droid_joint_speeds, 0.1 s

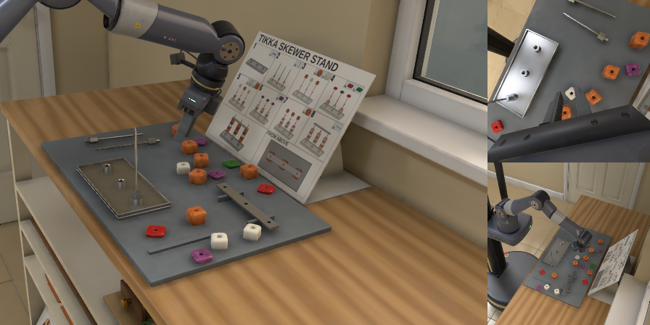R joints 8 59 48 14 90 37, 609 -27 106, -25 28 -93, 74 67 0, 25. Torso joints 532. Base. Camera 56 -1072 585, 51 75 -42, 84 -54 6

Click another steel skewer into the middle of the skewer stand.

[-0.34, -0.13, 0.16, -0.36, -0.46, -0.10, 0.78, 0.000, 0.000, 0.000, 0.00]
